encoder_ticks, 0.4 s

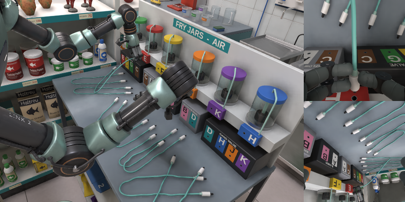R joints 32 -7 96 38 -113 -149, 556 -41 1070, 9 66 -75, -99 14 0, 126, tips 0 -75 146, 12 74 147, -12 74 147. L joints 37 23 80 20 -106 -86, 614 408 1003, 20 3 -98, -16 99 0, 6, tips 0 13 129, 12 -9 130, -12 -11 131. Torso joints 779. Base. Camera 295 -604 1516, 32 74 -59, 94 -34 7
2414,1963,3140,2482,759,358,126,0,-75,146,12,74,147,-12,74,147,2471,2314,2955,2273,845,1072,6,0,13,129,12,-9,130,-12,-11,131,779,0,0,2048

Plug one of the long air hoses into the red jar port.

2414,1964,3140,2483,759,358,126,0,-75,146,12,74,147,-12,74,147,2470,2313,2965,2268,850,1085,0,0,-4,118,12,3,122,-12,5,122,779,0,0,2048
